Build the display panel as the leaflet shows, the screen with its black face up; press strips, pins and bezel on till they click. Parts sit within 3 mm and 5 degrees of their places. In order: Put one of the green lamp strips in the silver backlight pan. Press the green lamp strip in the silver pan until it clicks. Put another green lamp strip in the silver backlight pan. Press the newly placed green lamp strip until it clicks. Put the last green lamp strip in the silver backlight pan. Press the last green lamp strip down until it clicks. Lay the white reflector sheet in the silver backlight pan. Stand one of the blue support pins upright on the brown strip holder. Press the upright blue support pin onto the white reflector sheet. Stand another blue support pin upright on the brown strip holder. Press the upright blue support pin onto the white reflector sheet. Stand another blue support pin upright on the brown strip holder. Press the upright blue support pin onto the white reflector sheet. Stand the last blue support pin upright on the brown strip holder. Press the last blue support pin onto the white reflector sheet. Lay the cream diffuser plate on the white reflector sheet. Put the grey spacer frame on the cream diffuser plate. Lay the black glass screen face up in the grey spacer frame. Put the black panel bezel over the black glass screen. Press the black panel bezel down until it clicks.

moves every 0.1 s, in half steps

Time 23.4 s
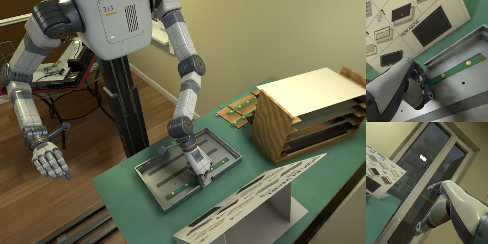C543 R401649354556557440539418459096t515488623i521606624m504606625r487607622l472604602e320620456 L505692374500600500435500576003t517466606i519443609m506455563r490458557l478458551e503629474

hold
hold
L501506502t502495497i500504498l501500501
L501504502501498502500
L501506502m500500501r500500501l501501501
L501508502502498499500
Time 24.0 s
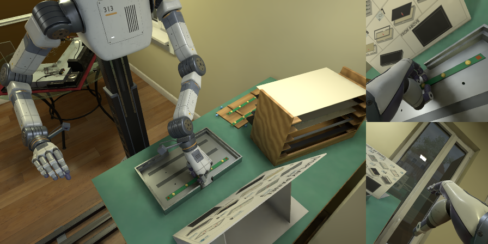C543 R401649354556557440539418459096t515488623i521606624m504606625r487607622l472604602e320620456 L505692374500600500435500576003t517466606i518442608m506455564r490458557l479459552e503629474

L501510502502498499500
hold
L501510502
hold
hold
L502502499500500500500
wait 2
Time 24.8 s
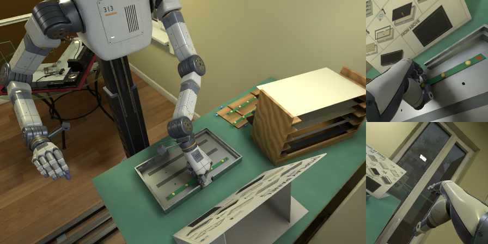C543 R401649354556557440539418459096t515488623i521606624m504606625r487607622l472604602e320620456 L505692374500600499434501575003t517466606i518442608m506455564r490458558l479459552e503629474

hold
L500502500
L500500500
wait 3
Lt502496498i501504499m500500501l500500501
Lt501499500i500501500l500500501
Lt500501500i500499500m500500499l500500499
Lt500504501i500497500m500500499l500500499
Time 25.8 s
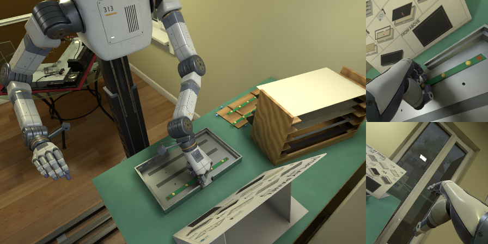C543 R401649354556557440539418459096t515488623i521606624m504606625r487607622l472604602e320620456 L505692374500600500434500575003t517467606i518442608m506455564r490458558l478459552e503629474

Li500496500
Lt500501500
Li499498500
L500502500t500499499
L500502503
L500500503501500502500
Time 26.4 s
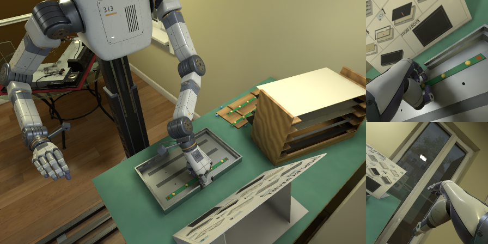C543 R401649354556557440539418459096t515488623i521606624m504606625r487607622l472604602e320620456 L505692374500600500434500575007t517469606i518438608m506455564r490458558l478459552e503629474

L500496503
hold
Li500499500m500501503r500500502l501500502
Lm500500506r500501505
Lm500500506r500500504l501501505
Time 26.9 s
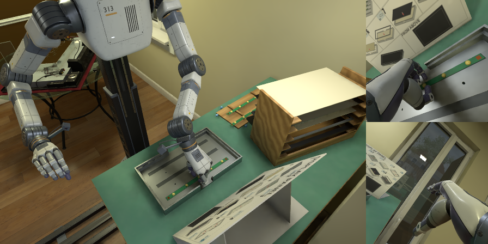C543 R401649354556557440539418459096t515488623i521606624m504606625r487607622l472604602e320620456 L505691374500600500434500575007t517469606i518437608m506456568r490458561l479459554e503629474

Lm500500506r500499503l500501503
Lt500495500i500505500m500501505r500501504l500501505
Lr500502504
Li501506499
Li501506499
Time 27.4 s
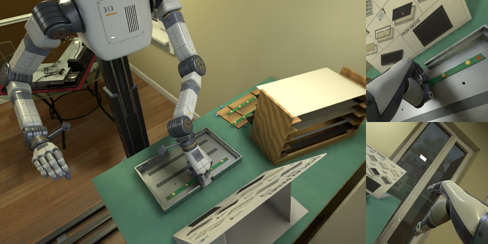C543 R401649354556557440539418459096t515488623i521606624m504606625r487607622l472604602e320620456 L505691374500600500434500575000t517464606i518443608m507457574r490460566l478461559e503629474

hold
Lt500502500i500505500
Lt500501500i500501500
Lt501497498i501504498m500499499r500500498l501500499
Lt500496500i500502500m500499500r501500500l501500500
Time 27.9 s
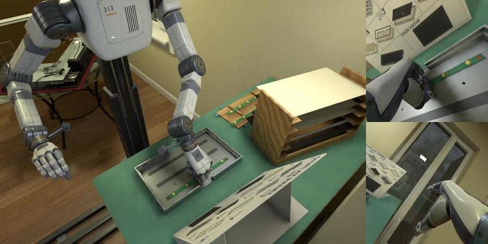C543 R401649354556557440539418459096t515488623i521606624m504606625r487607622l472604602e320620456 L505691374500600500434500575000t518463605i519448607m507457573r490460565l479461559e503629474

Lt500496501
L500498500t500497501r500500501
L498494501500500497500t500496500
L497494503t500498499i500503499
L497500500t501498498i501503498m500500498r500500498l500500498
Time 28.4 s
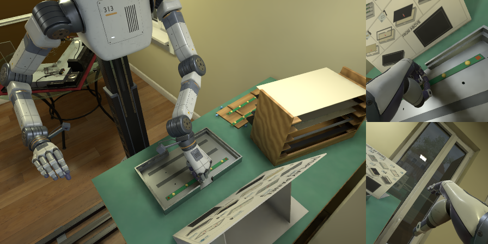C543 R401649354556557440539418459096t515488623i521606624m504606625r487607622l472604602e320620456 L504690375501600500434500575000t517460607i519448608m507456574r490460566l479461559e503629475

L500506500m500500497r500500497
L500510500m500500497r500500497l500500497
L500510500t500498499m500500497r500500497
L500508497r500499498l500499498e503494495
Lm500500498r500499498e511492494
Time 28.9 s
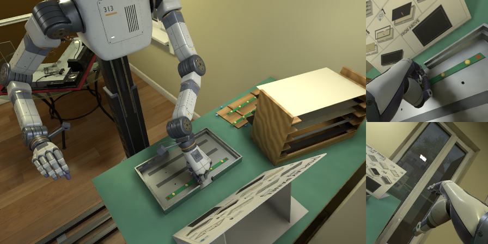C543 R401649354556557440539418459096t515488623i521606624m504606625r487607622l472604602e320620456 L504692374501600500434501575000t517461606i520450607m507456569r490460562l479460556e503629474

L498506501t501494498i501505498
L497508505t501490495i501508495m500500498r500499498l500500499e508498501
L497512503t501489494i501510494m500500497r500499497l500499498
L500516500
L501522502m500500497r499499497l500499498
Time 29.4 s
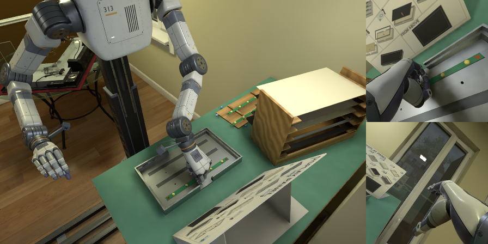C543 R401649354556557440539418459096t515488623i521606624m504606625r487607622l472604602e320620456 L504692374501600499434501575000t517460605i520450606m507456566r490458558l478459553e505628473

L501526502i501509495l500499498
L501528502t502490495m500499498
L501528502m500499498r500499499
Lr500499499l500500499
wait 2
L500516503t502491496i501507496m500500501
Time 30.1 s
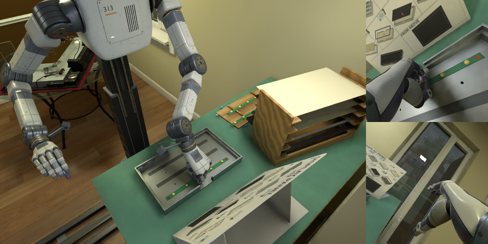C543 R400649354556557440539418459096t515488623i521606624m504606625r487607622l472604602e320620456 L504692374501600498434502575000t517460605i520450606m507455563r490457556l478458551e504628473

L500502503t501498499i500499499m500501504r500501502l500501501
L501480502t501507502i499490501m500502508r500502506l501502504
L501456504t500511502i498486502m500500506r500502509l501502505
L508438519499500498500t500510502m499500506
L517440540495500497500m499500505r500501504
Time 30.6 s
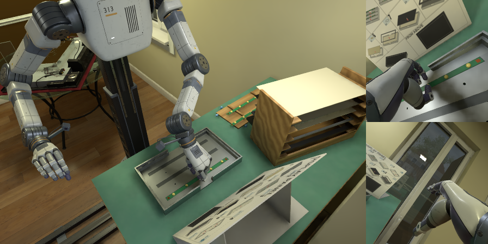C543 R401649354556557440539418458096t515488623i521606624m504606625r487607622l472604602e320620456 L504685376501600500434501575008t517469607i518437608m506456570r490459564l478460556e508628476

L531458567492502493500t500502500i499498500l500500502e558512572
L540474588491502492500m500500502r500500501e564514595
L545486600491502492500e559512609
L546486602488502492500l500500501e553508614
L546486602488502492500e547500613
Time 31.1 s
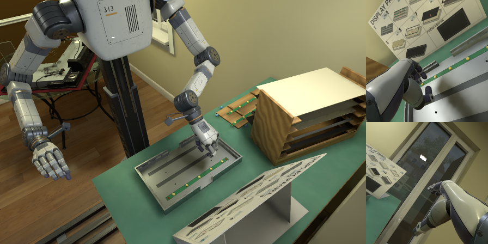C543 R401649354556557440539418459096t515488623i521606624m504606625r487607622l472604602e320620456 L515677397508599491436512575010t517471607i517435608m506457574r490460566l478460558e522631499

L545486600490502490500l501500501e543492611
L545486600490502490500e539484612
L545486600490502490500e536476615
L546486599488502492500l500501501e532466613
L546486599488502492500e528458611
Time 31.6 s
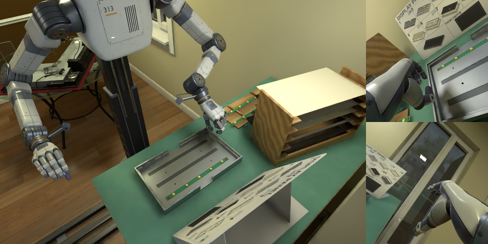C543 R401649354556557440539418459096t515488623i521606624m504606625r487607622l472604602e320620456 L526673422516597480438525575010t517471607i517435608m506457574r490460566l479460559e532626528

L545486600490502490500e523450612
L545486600490500490500e520440607
L546488599491500492500
L549490599492502493500
L554496595
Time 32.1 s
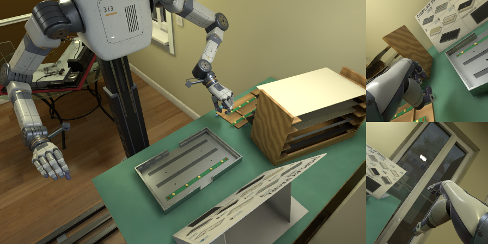C543 R401649354556557440539418459096t515488623i521606624m504606625r487607622l472604602e320620456 L539670447523593472442536573010t517471607i517435608m506457574r490460566l478461560e537610555

L557504590501502502500
L566514585509500508500
L573522578516500513500
L576528572521500517500
L578532571525500518500
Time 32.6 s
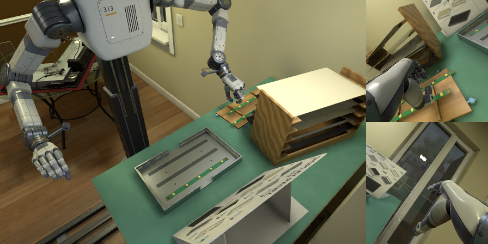C543 R401649354556557440539418459096t515488623i521606624m504606625r487607622l472604602e320620456 L555674469516597480440525576010t517471607i517435608m506457574r490460566l478461560e541590567

L576534569526500520500
L575534568526500520500
L564526557521500517500
L544518539514500512500
L522510521
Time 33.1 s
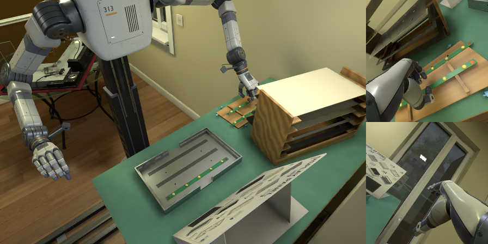C543 R401649354556557440539418459096t515488623i521606624m504606625r487607622l472604602e320620456 L572681484501600499438501579010t517471607i517435608m506457574r490460566l478461560e543582567

hold
hold
L500500500
hold
L500502500
L499508498
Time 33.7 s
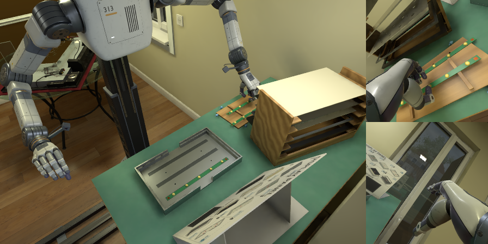C543 R401649354556557440539418459096t515488623i521606624m504606625r487607622l472604602e320620456 L573682485500600500438500579010t517471607i517435608m506457574r490460566l478461560e543581567

L499516496
L499526496
L500528497
L499524498
L500518500
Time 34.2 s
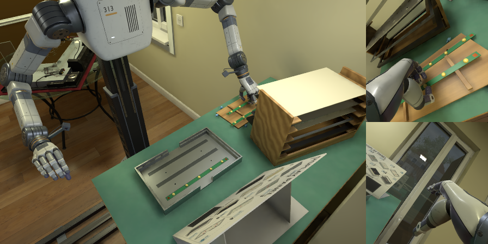C543 R401649354556557440539418459096t515488623i521606624m504606625r487607622l472604602e320620456 L572688484500600500438500579010t517471607i517435608m506457574r490460566l478461560e543586566

L500512500
L500506500
hold
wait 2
Lt500495500i501505500
hold
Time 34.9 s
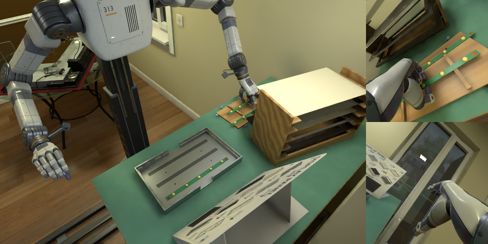C543 R401649354556557440539418459096t515488623i521606624m504606625r487607622l472604602e320620456 L572689484500600500438500579009t517470607i518436608m506457574r490460566l478461560e543587565

Li501505500
Li500505500
Lt500499500i500505500
Lt500502500i500503500
Lt500500498i500502498m500500499r500500499
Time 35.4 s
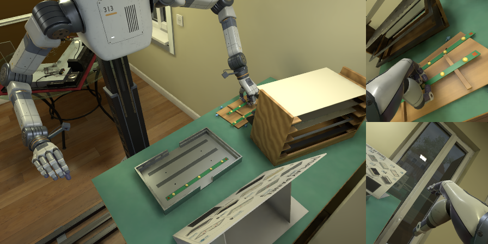C543 R401649354556557440539418459096t515488623i521606624m504606625r487607622l472604602e320620456 L572689484501600500438500579003t517467607i518442609m506457574r490460566l478461560e543587565

Lt501497497i501503497m500500497r500500497l501500498
hold
Lt500496498i501505498m500500497r500500497l501499497
Lm500500497r500500497
Lm500500497l501500497
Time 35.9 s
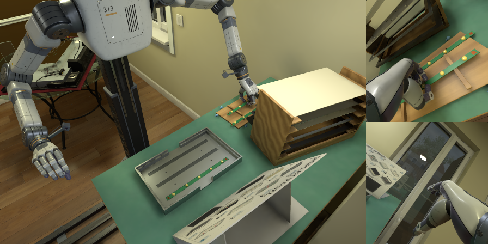C543 R401649354556557440539418459096t515488623i521606624m504606625r487607622l472604602e320620456 L572689485500600500438500579003t518467606i519442608m506456570r490460562l479460556e543587565

Lm500500497r500500497l500500498
hold
Lm500500497r500499497l500500498
hold
L500494500m500500497r500499497l500499498
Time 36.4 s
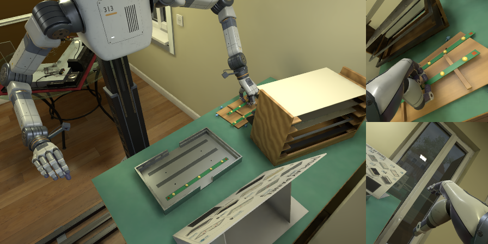C543 R401649354556557440539418459096t515488623i521606624m504606625r487607622l472604602e320620456 L572689484500600500438500579003t518467606i519442608m506456565r490459558l479460553e543587565

L500486500
L496472498
L491462492i501506497m500499499r500499499l500499499
L481458477
L470460463
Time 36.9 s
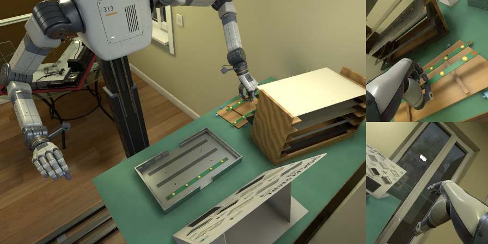C543 R401649354556557440539418459096t515488623i521606624m504606625r487607622l472604602e320620456 L570681482501600500438500579003t518467606i519442608m506455563r490458556l478459551e543583567

L456466445
L447476435e508524475
L443488425
L440496422
L436500420
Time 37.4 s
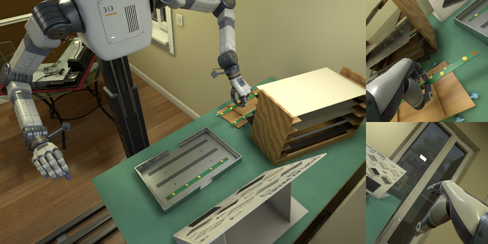C543 R401649354556557440539418459096t515488623i521606624m504606625r487607622l472604602e320620456 L556676464500600500438500579003t518467606i519442608m506455563r490458556l478459551e545591560

L435502419
L436502418500502500500
L438500419
L436500420e494558428
L436502420e490554423
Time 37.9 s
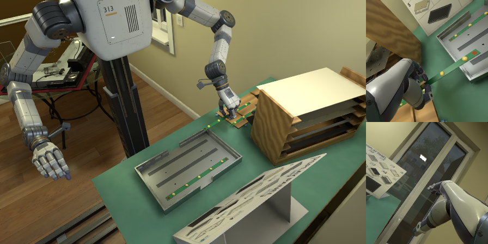C543 R401649354556557440539418459096t515488623i521606624m504606625r487607622l472604602e320620456 L539677444500600500439500579003t518467606i519442608m506455563r490458556l478459551e544607545

L436502420e486554422
L436502420e479552419
L436500420e476548416
L438500419
L437502422500502500500
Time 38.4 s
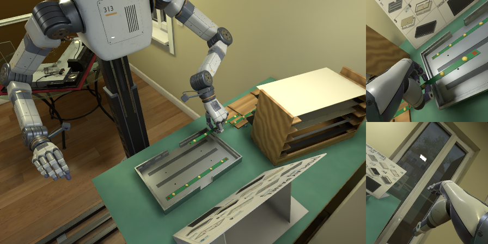C543 R401649354556557440539418459096t515488623i521606624m504606625r487607622l472604602e320620456 L523677423500600500439500579003t518467606i519442608m506455563r490458556l478459551e538620524

L436500420
L437500422
L436500420e461520413
L436500420e459514410
L439502421e455510415
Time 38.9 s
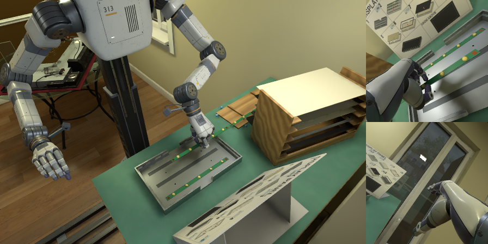C543 R401649354556557440539418459096t515488623i521606624m504606625r487607622l472604602e320620456 L507677403500600500439500580003t518467606i519442608m506455563r490458556l478459551e528627501

L443508425499502498500
L446518433
L456530448
L467538459
L480540475
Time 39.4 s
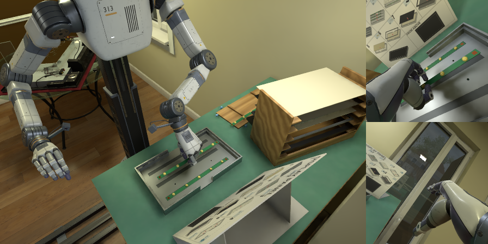C543 R401649354556557440539418458096t515488623i521606624m504606625r487607622l472604602e320620456 L496684389501600500440500580003t518467606i519442608m506455563r490458556l478459551e516629486

L487538484
L496528495
L499518498
L500510500
hold
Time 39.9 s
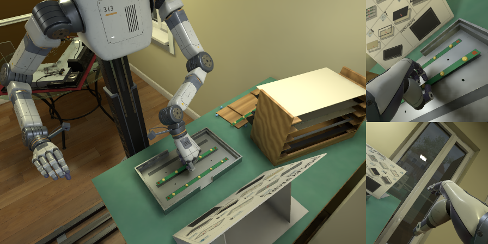C543 R401649354556557440539418459096t515488623i521606624m504606625r487607622l472604602e320620456 L495689388501600500440501580003t518467606i519442608m506455563r490458556l478459551e512630484

hold
hold
L501502502
L502504499
L503506497501498502500
L502508496
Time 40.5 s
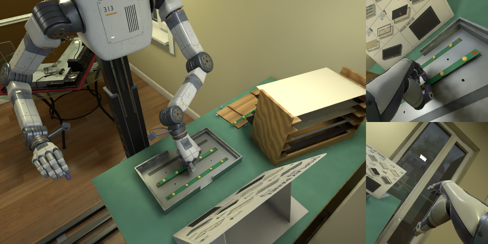C543 R401649354556557440539418459096t515488623i521606624m504606625r487607622l472604602e320620456 L495690387500600500440500580003t518467606i519442608m506455563r490458556l478459551e512631484

L502508499
L499508498
L500506500
L500504500e506496498
hold
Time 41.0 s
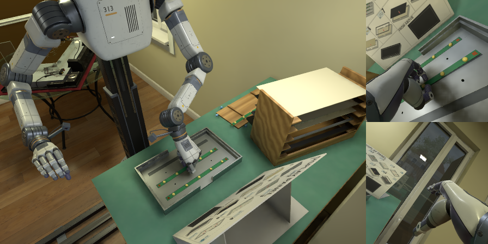C543 R401649354556557440539418459096t515488623i521606624m504606625r487607622l472604602e320620456 L495692387500600500440500580003t518467606i519442608m506455563r490458556l478459551e511631484

hold
hold
Lt500498499i501503498
Lt500499500i500500501
Lt500502500i500498500
Lt500504501i499496500
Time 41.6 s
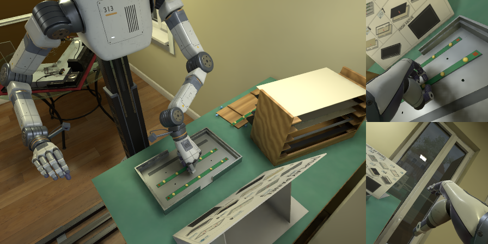C543 R401649354556557440539418459096t515488623i521606624m504606625r487607622l472604602e320620456 L495692387500600500440500580004t518467607i519442608m506455563r490458556l478459551e512630484

Lt500503500
Lt500501500
hold
L500496500
L500492500
L500490497i500498501m500500502r500501501l500501501
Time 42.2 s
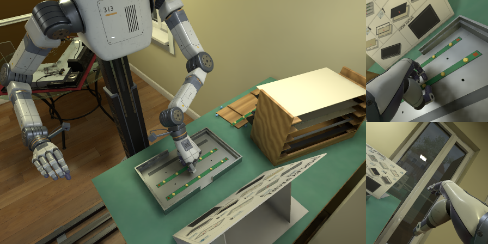C543 R401649354556557440539418459096t515488623i521606624m504606625r487607622l472604602e320620456 L495691387500600500439500580008t518469607i518438608m506455563r490458556l478459551e512630484

L500492497i500499500m500501505r500503503l500501504
Lt500499500m500502507r500501506l500501503
Lm500501507r500501505l501501506
Lm500500505
Lm500499504r500500502l501501504
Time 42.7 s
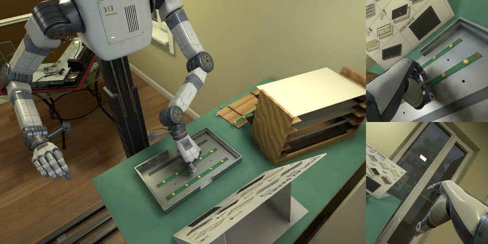C543 R401649354556557440539418459096t515488623i521606624m504606625r487607622l472604602e320620456 L495690387500600500440500580007t518469607i518437608m506457572r490460562l479461558e512630483

Lt500495500i501505500r500500504
hold
Li500505500
Li500505500
Li500505500
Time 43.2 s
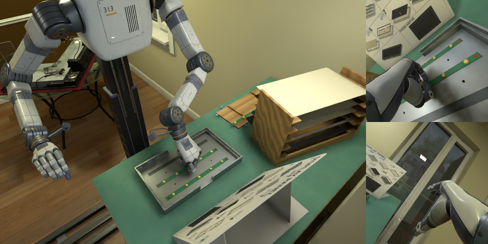C543 R401649354556557440539418459096t515488623i521606624m504606625r487607622l472604602e320620456 L495690387500600500439500580000t518464607i518443608m506456574r490460566l479461559e512630483

Lt500499500i501505500
Lt500498500i501504500
Lt499497499i500503499
Lt500496499
L500500503t500496500
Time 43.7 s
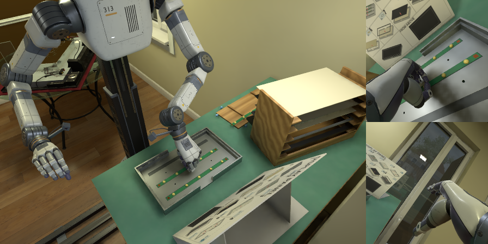C543 R401649354556557440539418459096t515488623i521606624m504606625r487607622l472604602e320620456 L495690387500600500440500580000t517461606i519448608m506456574r490460566l479461559e512630483

L498500504498502501500t500496500
L498504504t500499499i500503499m500500499r500499499
L500508503t501499498i501504498m500500497r500500498l500499498
L500510500r500500497l500500497
L500510500t500498499m500500497r500500497
